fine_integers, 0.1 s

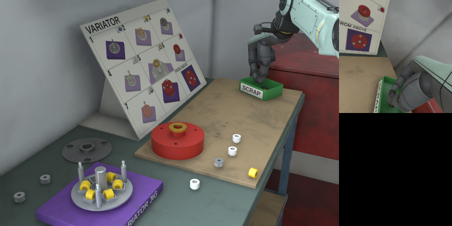R 543 -652 864, 0 0 -100, 71 -71 0, 1, tips 19 43 149, 21 71 150, 8 54 76, -14 52 67. Camera 238 451 1278, 44 -79 -43, -88 -48 0
54273,-65153,86450,-29030,-11975,69,77,1935,4257,14855,2128,7075,15035,825,5413,7599,-1358,5186,6743

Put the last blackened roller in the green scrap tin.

54361,-65113,84719,-29050,-11975,54,0,2104,5178,14584,2238,6140,14706,822,5415,7591,-1356,5194,6745
